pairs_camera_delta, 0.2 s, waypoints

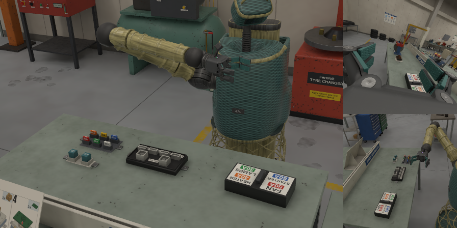R 279 -170 1740, 78 30 -54, -62 42 -66, 112. Base. Camera 1049, -5 -88 -48

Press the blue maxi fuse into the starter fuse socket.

position x=-46 y=+1 z=-31 rotation rx=-1.0 ry=+8.9 rz=+1.6
